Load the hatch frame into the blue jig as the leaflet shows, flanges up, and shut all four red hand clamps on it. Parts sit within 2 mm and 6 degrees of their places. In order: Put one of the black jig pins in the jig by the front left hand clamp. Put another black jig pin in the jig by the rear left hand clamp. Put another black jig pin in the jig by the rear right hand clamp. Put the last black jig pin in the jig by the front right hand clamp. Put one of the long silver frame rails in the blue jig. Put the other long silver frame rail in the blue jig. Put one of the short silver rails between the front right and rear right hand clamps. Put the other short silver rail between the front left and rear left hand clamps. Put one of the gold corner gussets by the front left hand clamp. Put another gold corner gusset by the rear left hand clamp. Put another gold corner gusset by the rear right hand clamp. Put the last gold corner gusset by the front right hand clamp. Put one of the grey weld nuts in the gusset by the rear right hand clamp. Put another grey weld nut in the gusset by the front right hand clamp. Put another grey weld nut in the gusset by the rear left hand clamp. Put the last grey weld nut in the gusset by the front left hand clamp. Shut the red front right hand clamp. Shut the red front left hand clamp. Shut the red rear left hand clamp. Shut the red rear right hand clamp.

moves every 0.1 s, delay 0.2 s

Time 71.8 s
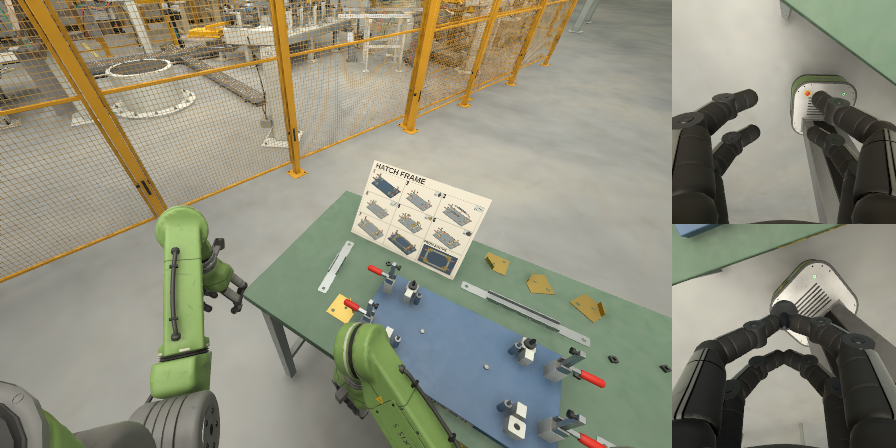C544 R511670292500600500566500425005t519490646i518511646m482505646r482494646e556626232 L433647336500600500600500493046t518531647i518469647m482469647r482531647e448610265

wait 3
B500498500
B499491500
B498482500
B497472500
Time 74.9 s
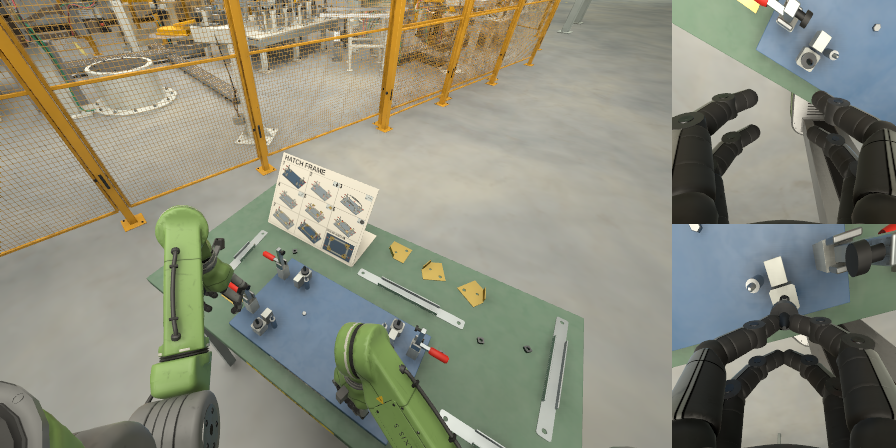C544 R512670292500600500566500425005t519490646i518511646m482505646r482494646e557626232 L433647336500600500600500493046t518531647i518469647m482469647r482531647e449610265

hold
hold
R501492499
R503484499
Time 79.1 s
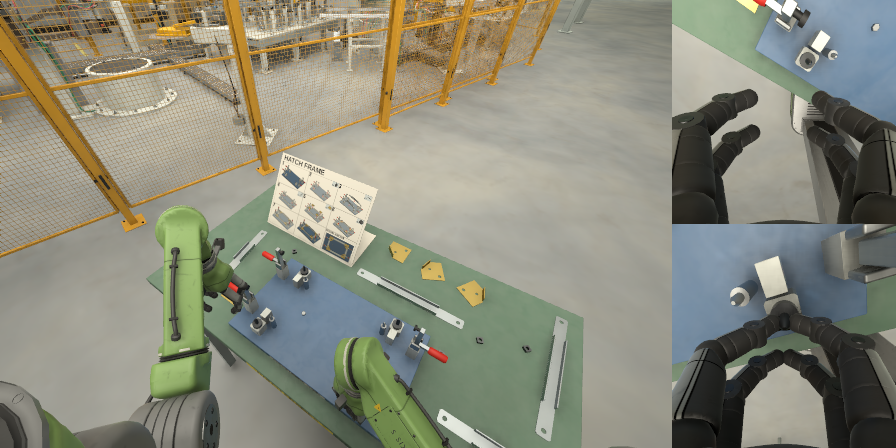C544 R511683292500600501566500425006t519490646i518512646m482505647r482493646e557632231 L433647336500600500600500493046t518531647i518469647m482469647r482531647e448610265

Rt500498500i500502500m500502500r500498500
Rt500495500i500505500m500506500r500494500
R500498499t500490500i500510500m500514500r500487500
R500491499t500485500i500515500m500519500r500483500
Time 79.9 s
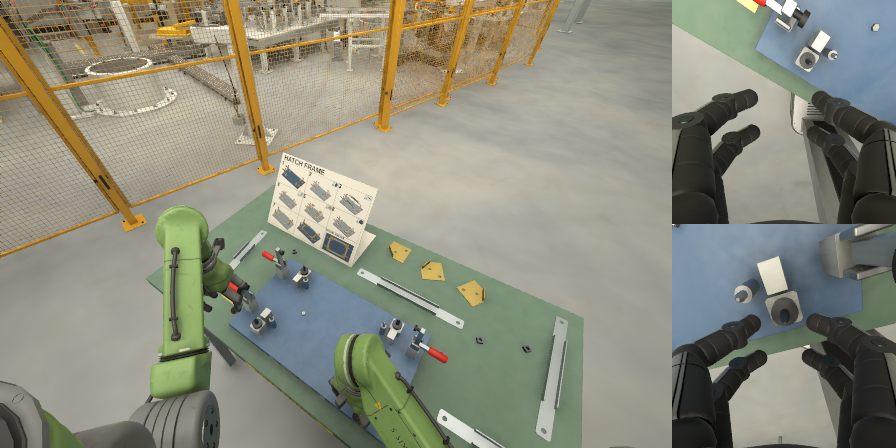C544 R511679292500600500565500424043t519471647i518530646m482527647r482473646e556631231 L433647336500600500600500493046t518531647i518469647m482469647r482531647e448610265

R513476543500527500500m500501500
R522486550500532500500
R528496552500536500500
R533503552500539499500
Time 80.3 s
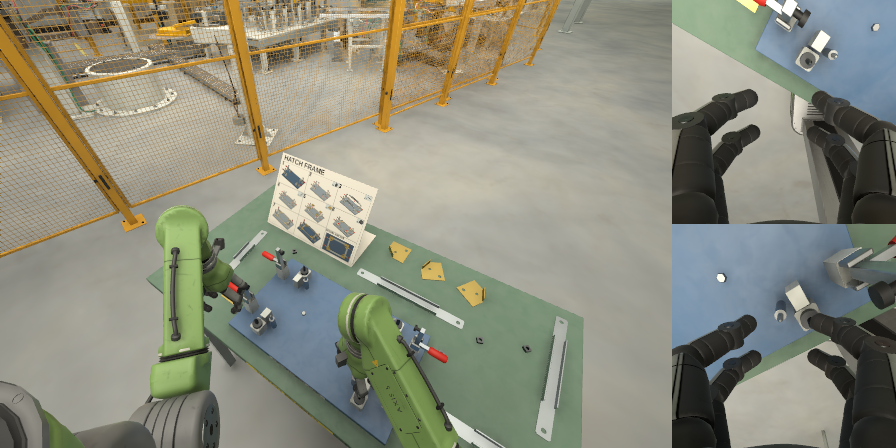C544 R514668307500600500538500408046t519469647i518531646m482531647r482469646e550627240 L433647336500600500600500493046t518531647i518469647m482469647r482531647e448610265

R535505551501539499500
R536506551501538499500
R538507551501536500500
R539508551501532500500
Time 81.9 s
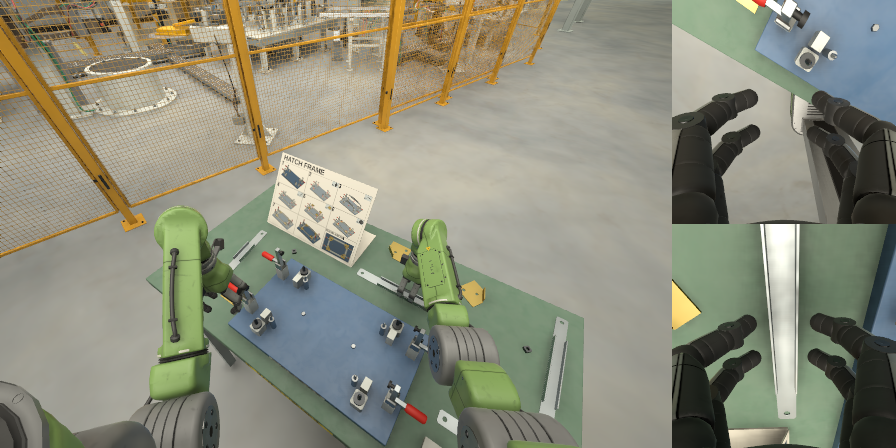C544 R560690371500600499444499417046t519469647i518531646m482531647r482469646e555622295 L433647335500600500600500493046t518531647i518469647m482469647r482531647e448610264

hold
R499506499
R499512499
R499516499
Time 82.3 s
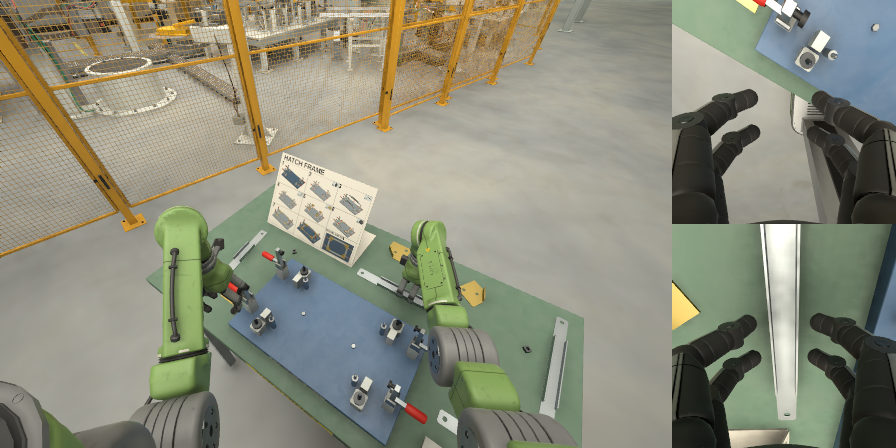C544 R560691371500600500444500417046t519469647i518531646m482531647r482469646e555623294 L433647335500600500600500493046t518531647i518469647m482469647r482531647e448610264

R499514500
R500511499
R500506499
R500503499501500500500
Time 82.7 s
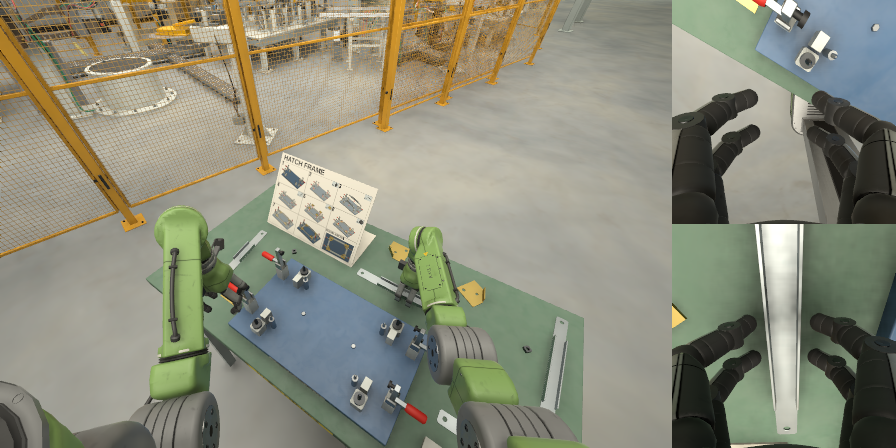C544 R560697371500600499444499417046t519469647i518531646m482531647r482469646e555623295 L433647335500600500600500493046t518531647i518469647m482469647r482531647e448610264

hold
hold
hold
hold
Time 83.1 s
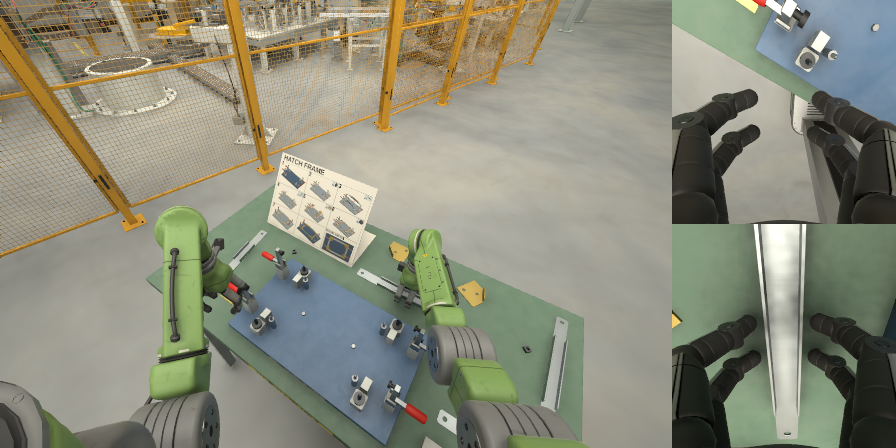C544 R560698372500600500445500417046t519469647i518531646m482531647r482469646e555623295 L433647335500600500600500493046t518531647i518469647m482469647r482531647e448610264

Rt500503500i500498500m500497500r500502500
Rt500508500i500492500m500492500r500508500
Rt500512500i500488500m500488500r500511500
Rt500501500i500498500m500497500r500502500
Rt500507498i500490497m500489497r500510497
Rt500514495i500481493m500480492r500518493
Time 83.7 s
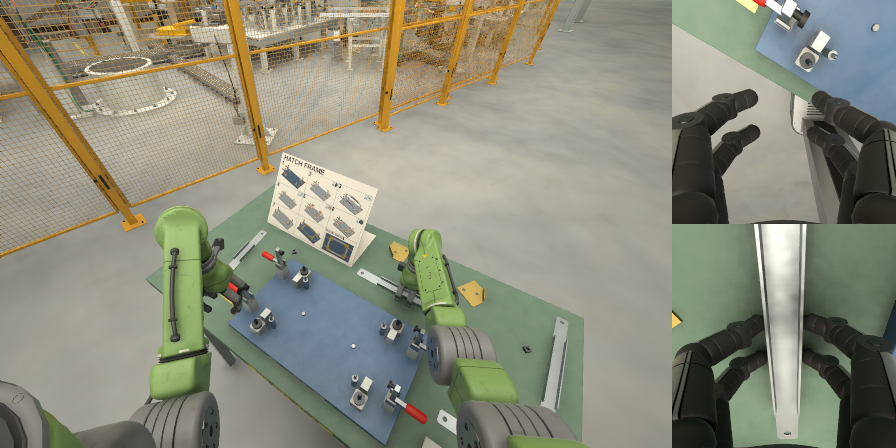C544 R560698372500600500445500417030t519478647i518523647m482523647r482477646e555623295 L433647335500600500600500493046t518531647i518469647m482469647r482531647e448610264

R500498499t500519493i500475490m500474489r500525490
R499491498
R496483498
R489471497r500523491
R480462495
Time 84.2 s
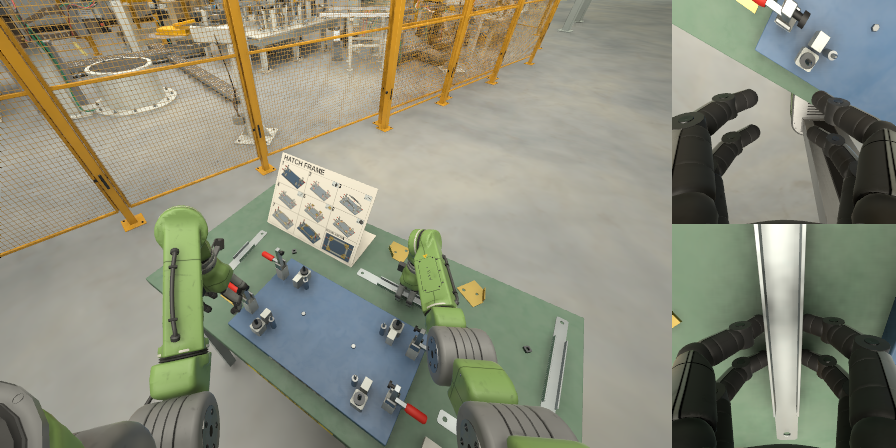C544 R560698371500600500445500417026t519479646i518521646m482521646r482479645e554624294 L433647335500600500600500493046t518531647i518469647m482469647r482531647e448610264

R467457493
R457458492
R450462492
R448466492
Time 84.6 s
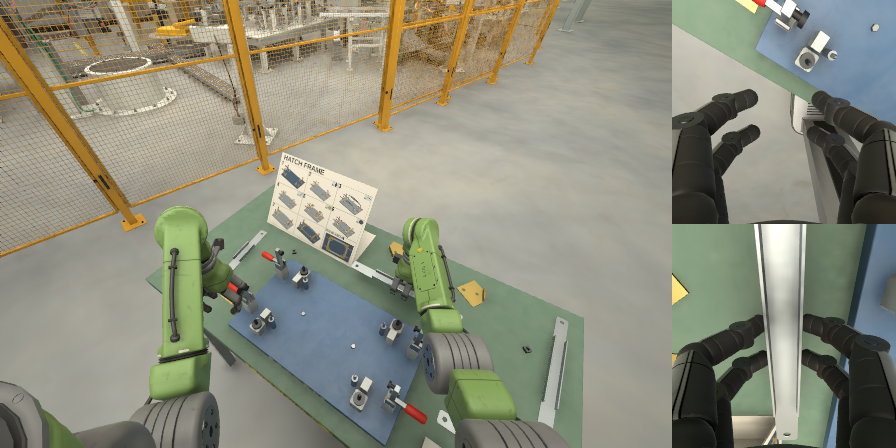C544 R552684370500600501444501417026t519479646i518521646m482521646r482479645e551624292 L433647335500600500600500493046t518531647i518469647m482469647r482531647e448610264

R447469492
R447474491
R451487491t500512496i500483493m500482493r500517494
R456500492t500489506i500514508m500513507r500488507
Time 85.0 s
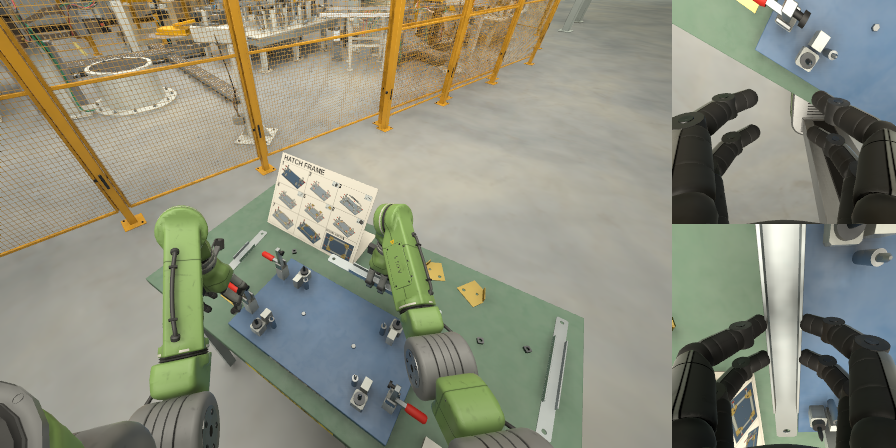C544 R531670367500600501444501417010t519486644i518512643m482512643r482488643e543621291 L433647335500600500600500493046t518531647i518469647m482469647r482531647e448610264

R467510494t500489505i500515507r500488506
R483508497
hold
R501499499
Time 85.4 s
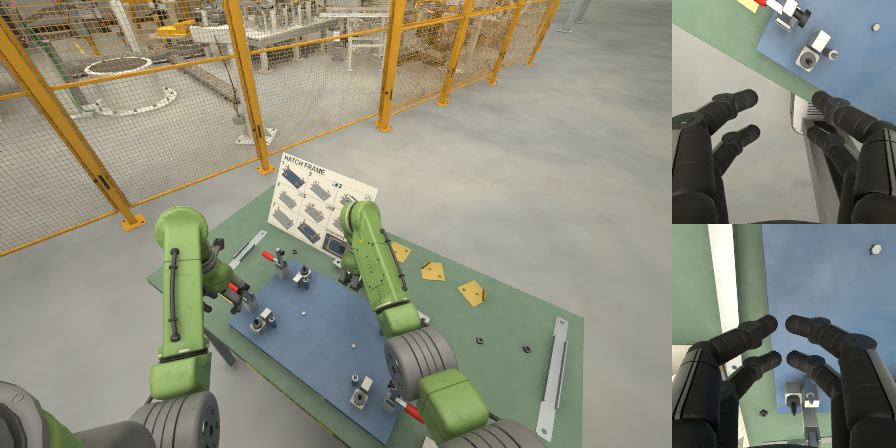C544 R513669365500600500444500417013t519485646i518513645m482513645r482487645e535620291 L433647336500600500600500493046t518531647i518469647m482469647r482531647e448610264

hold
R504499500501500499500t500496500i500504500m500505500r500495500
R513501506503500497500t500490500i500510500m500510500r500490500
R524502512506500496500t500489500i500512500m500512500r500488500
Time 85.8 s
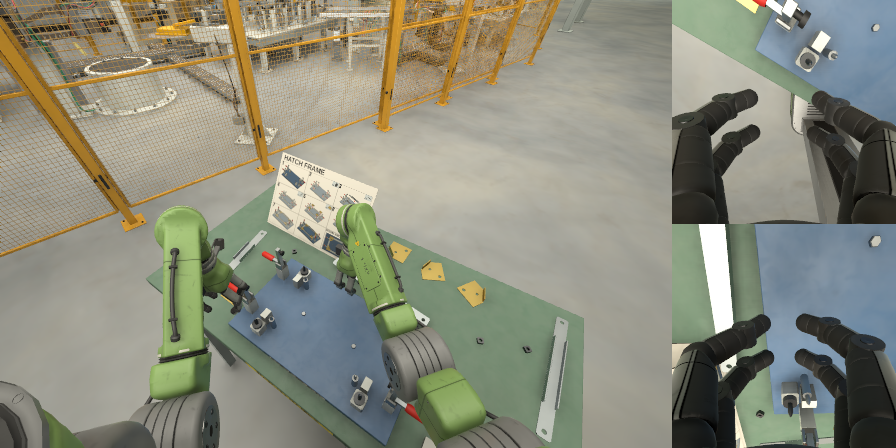C544 R512670364500600500444500417021t519481646i518518646m482518647r482482646e534620291 L433647335500600500600500493046t518531647i518469647m482469647r482531647e448610264

R533503516507500495500
R538503517508500493500
R543502519510500492500
R547501519511499491500
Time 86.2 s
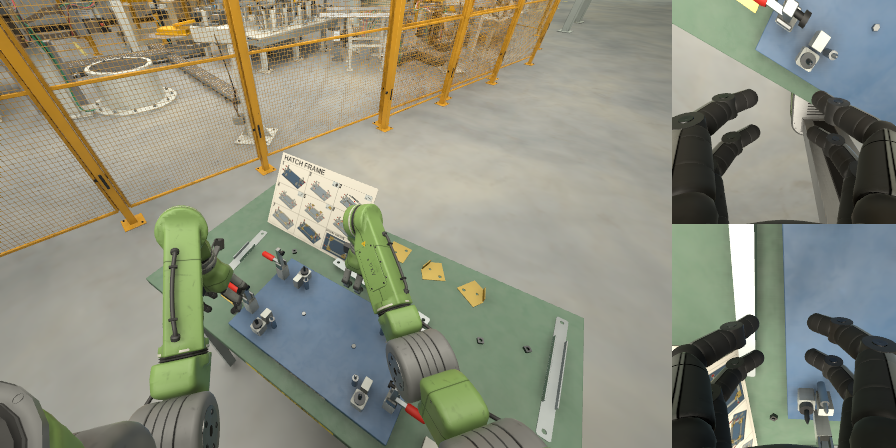C544 R520671369505600507445508417043t519470646i518529646m482529647r482471646e537621291 L433647335500600500600500493046t518531647i518469647m482469647r482531647e448610264

R552499519512499490500
R556497520513500489500
R559495520513500488500
R561493519513499487500
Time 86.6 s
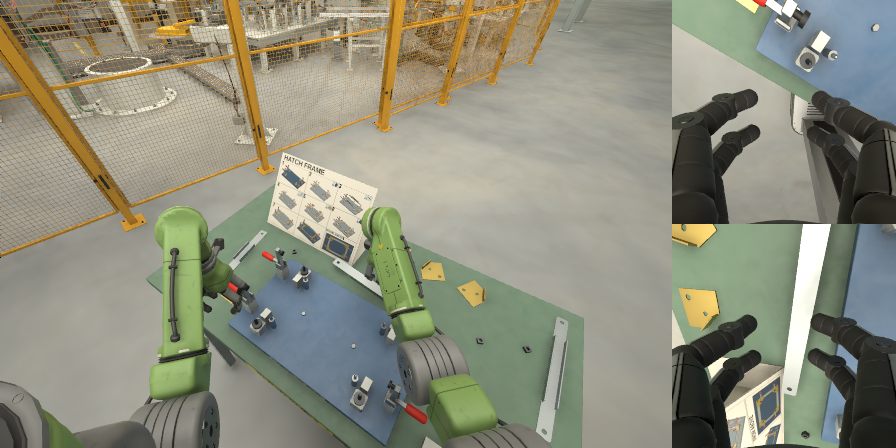C544 R539671378517596520448526419046t519469646i518531646m482531647r482469646e542624290 L433647335500600500600500493046t518531647i518469647m482469647r482531647e448610264

R562490518514499486500
R563487516514499485500 L503501500500501500500
R564484514514498485500 L509504501500504500500
R564481512515497484500 L519509503500509500500
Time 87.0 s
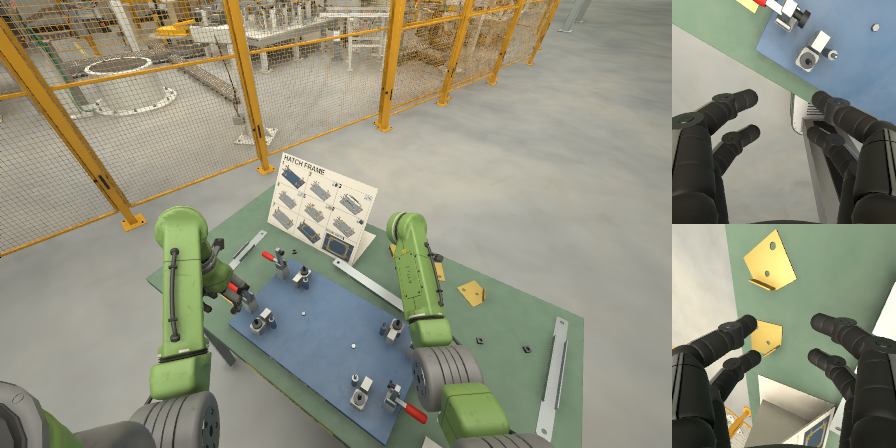C544 R564669387532587537455549425046t519469646i518531646m482531647r482469646e548627287 L433647335500600500600500493046t518531647i518469647m482469647r482531647e448610264

R562478509515497483500 L532515507500517500500
R559476506515497482500 L542521510500525500500
R557472504514496482500e507506493 L549525512500533500500e511515508
R553470501514496482500e512507486 L551527512501538500500e511513508
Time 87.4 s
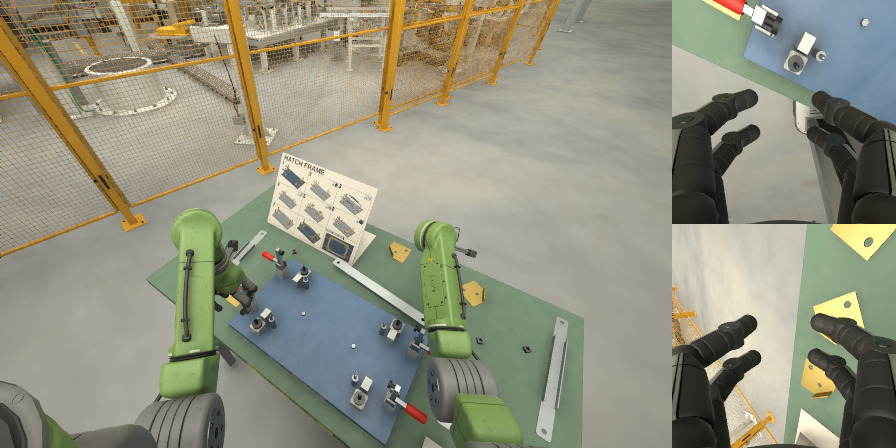C544 R591661393548570554470570435046t519469646i518531646m482531647r482469646e554631283 L440651337500600500598500481046t518531647i518469647m482469647r482531647e449613265

R549467499514495481500e507504491 L550526512501542499500e512516511
R543467496513494481500 L549526511501544499500
R537465494513494481500 L548525512501544499500
R532465492512493480500 L548526512500544499500
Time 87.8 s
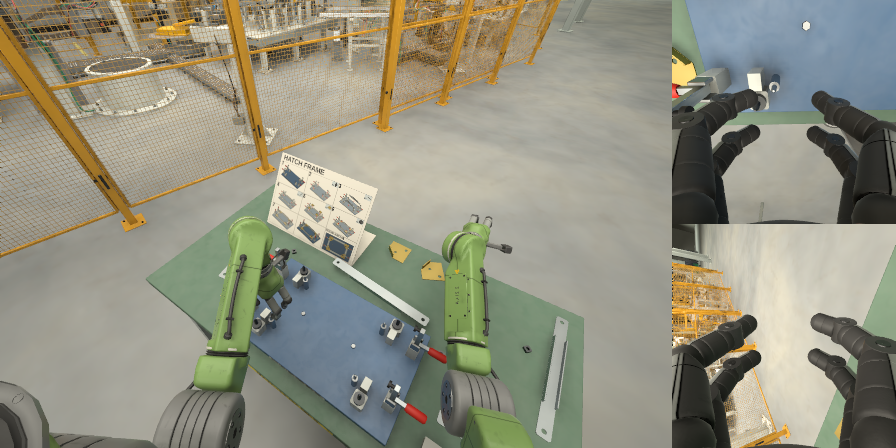C544 R610650394557548566490584447046t519469646i518531646m482531647r482469646e559633278 L457660342499600500581500441046t518531647i518469647m482469647r482531647e454619268

R526465491511492480500 L549525513500543499500
R520465491511492480500 L549525513501541499500
R514466490510491480500e506508488 L546524513501537499500e511505510
R508469490509491482500 L539520511501529499500
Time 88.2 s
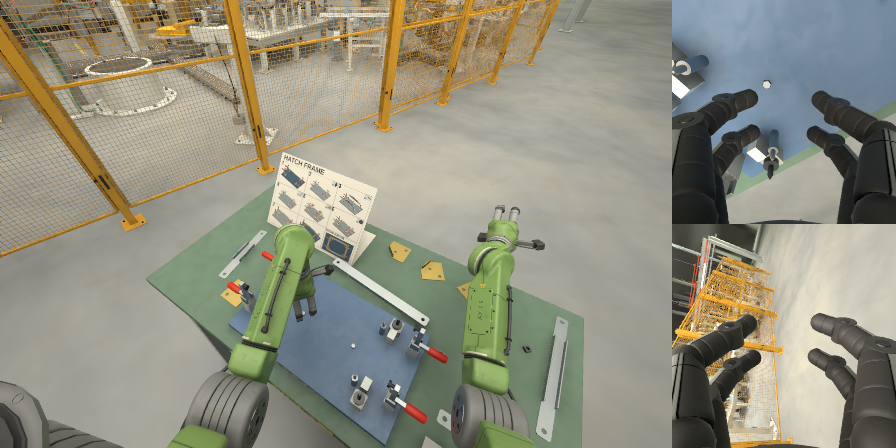C544 R625636393560521577518591462046t519469646i518531646m482531647r482469646e563635272 L477671347499600499531499405046t518531647i518469647m482469647r482531647e460624276

R503478491506493487500 L525512506501518499500
R499486494504496492500 L513505503501509499500
R498492497503497494500e501491497 L506504501501504499500e504507505
R498493497503497494500 L506503502500503499500
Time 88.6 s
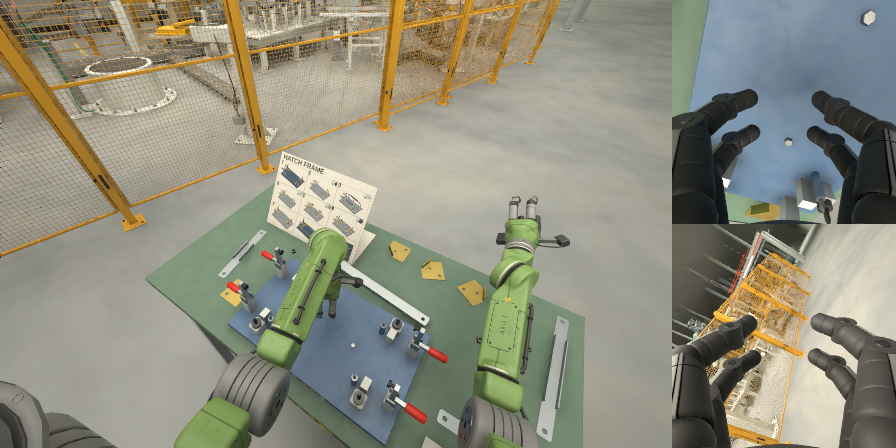C544 R630622390552497585544587476046t519469646i518531646m482531647r482469646e564637267 L495680352499600499484499401046t518531647i518469647m482469647r482531647e467624281

R498491496503497495500 L506503502500504499500
R498491496502497495500 L506504501500504500500
R498489495502496495500 L507503501501504500500
R494485492503493490500 L508503501501504500500
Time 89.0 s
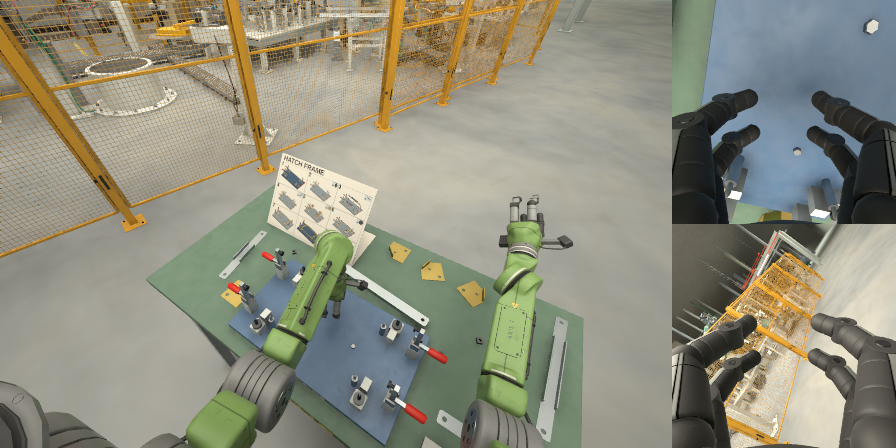C544 R630619389548488587553583482046t519469646i518531646m482531647r482469646e564634266 L499683354500600499476499403046t518531647i518469647m482469647r482531647e468627283

R487479489505490486500 L509504501500504500500
R480478490505488483500 L507502501500503500500
R477480492505487482500
R471483494505486482500
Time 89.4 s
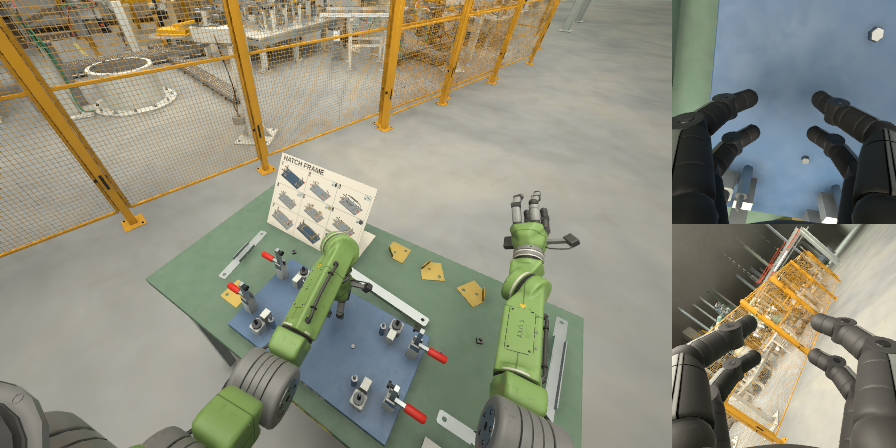C544 R627614386538479590564576491046t519469646i518531646m482531647r482469646e564619263 L503684355500600500471500404046t518531647i518469647m482469647r482531647e470627285

R466485495505485483500
R462487496505485484500
R460489496504485484500
R461492496504485485500
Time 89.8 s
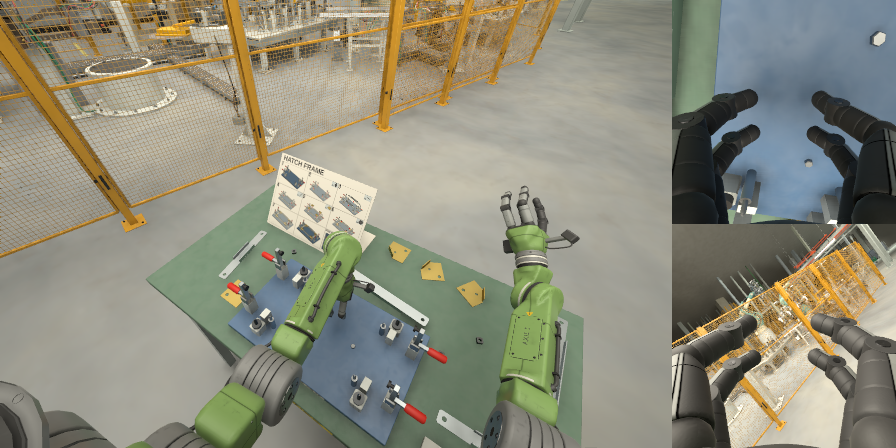C544 R615607384514467593581558509046t519469646i518531646m482531647r482469646e564617261 L504685355499600500469499405046t518531647i518469647m482469647r482531647e471626285

R462493495504486486500
R465496494503487487500
R467499493503488487500e502499502
R471500492503488488500
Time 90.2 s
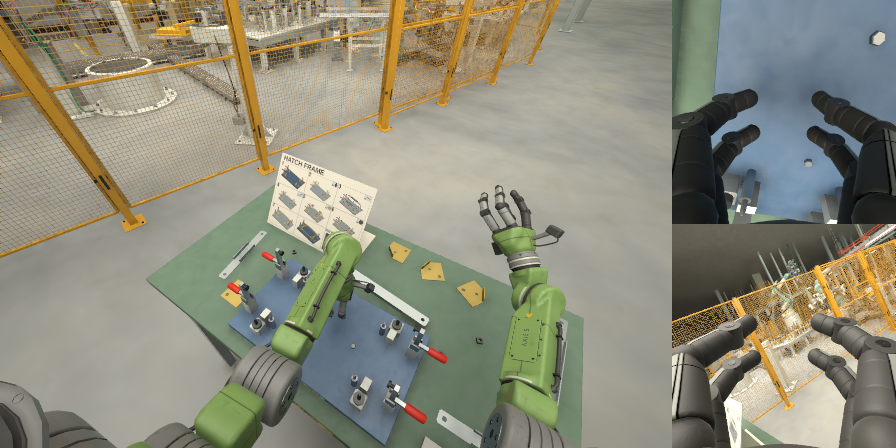C544 R599604382488462592587540528046t519469646i518531646m482531647r482469646e564618261 L504685355500600500469500405046t518531647i518469647m482469647r482531647e471626285

R474500492502489490500
R478501492502491491500 L499500499
R481500493502493492500
R488500495502495495500
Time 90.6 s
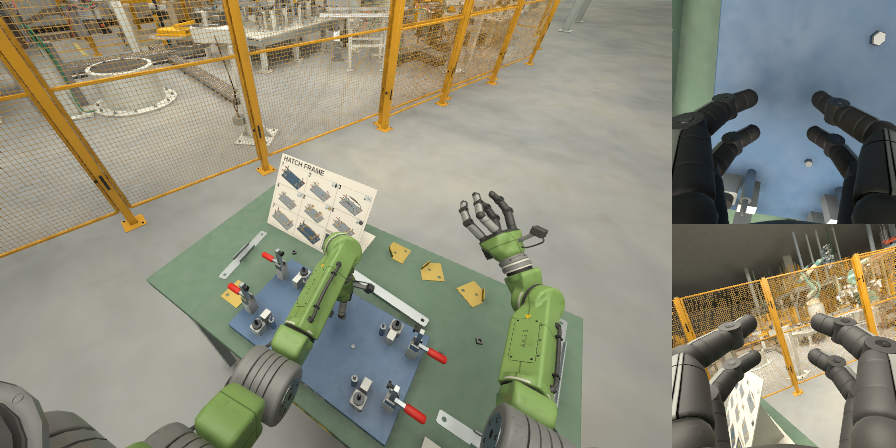C544 R587606379468463587587525543046t519469646i518531646m482531647r482469646e564619260 L504686355499600500469499405046t518531647i518469647m482469647r482531647e471627285

R494499497
hold
hold
hold
